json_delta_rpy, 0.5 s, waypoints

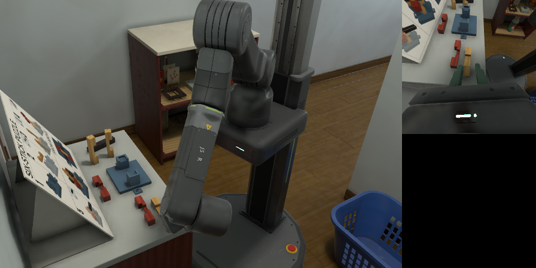R 507 97 55, -22 -75 -62, -98 16 15, 29. Camera 960 600 738, -62 -56 -55, -68 73 3

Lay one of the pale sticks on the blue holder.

{"arm": {"position": {"x": 6.4, "y": 0.3, "z": -6.2}, "rotation": {"roll": -3.0, "pitch": -7.7, "yaw": -6.8}}}
